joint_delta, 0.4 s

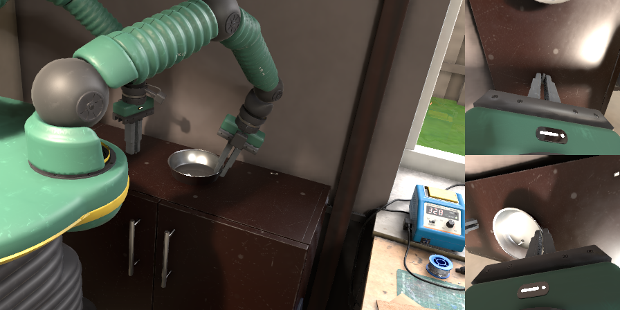R joints 17 66 6 69 14 56 -39, 566 -240 30, -9 33 -94, 24 -91 -35, 7. L joints -1 65 28 79 -37 45 -58, 550 27 16, 0 0 -100, -99 17 0, 10. Torso joints 674. Base. Camera -467 -678 651, 83 33 -45, 42 -90 11

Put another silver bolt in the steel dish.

R499502500500500498500498 L522453535517502542500497 T501
